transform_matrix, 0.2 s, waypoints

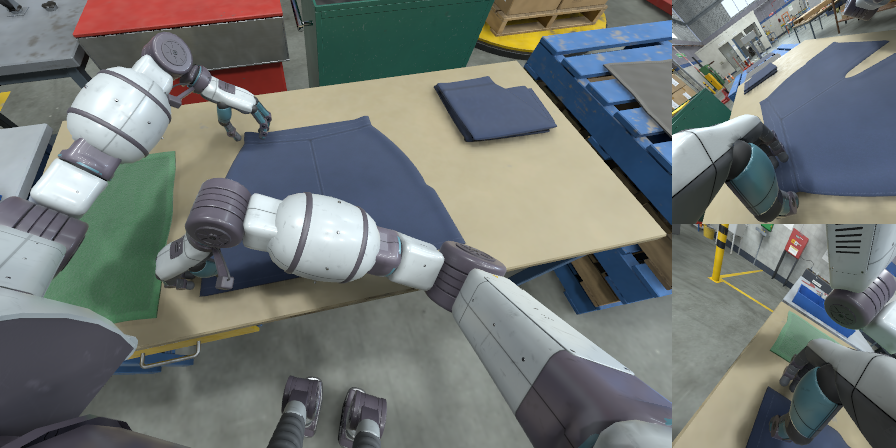R 282 330 854, 0 0 -100, -33 94 0, 50, tips 22 23 153, 30 93 155, 6 93 154. L 715 389 854, -1 -1 -100, -40 92 0, 50, tips 21 -23 153, 30 -93 154, 6 -93 154. Base. Head 12 62. Camera 173 13 1434, 46 10 -88, 21 -98 0
right matrix: -0.945 -0.327 -0.002 0.282 -0.327 0.945 -0.003 0.330 0.003 -0.002 -1.000 0.854; gripper: 0.050; thumb: 0.022 0.023 0.153; index: 0.030 0.093 0.155; middle: 0.006 0.093 0.154
left matrix: -0.917 -0.398 -0.007 0.715 -0.398 0.917 -0.008 0.389 0.009 -0.005 -1.000 0.854; gripper: 0.050; thumb: 0.021 -0.023 0.153; index: 0.030 -0.093 0.154; middle: 0.006 -0.093 0.154
base: 0.000 0.000 0.000
head: 0.208 1.083

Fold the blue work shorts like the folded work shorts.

right matrix: -0.945 -0.327 -0.002 0.282 -0.327 0.945 -0.001 0.330 0.002 -0.001 -1.000 0.843; thumb: 0.022 0.022 0.154; index: 0.030 0.093 0.154
left matrix: -0.917 -0.399 -0.005 0.715 -0.399 0.917 -0.008 0.389 0.008 -0.005 -1.000 0.844; gripper: 0.049; thumb: 0.022 -0.024 0.153; index: 0.030 -0.092 0.155
head: 0.207 1.082
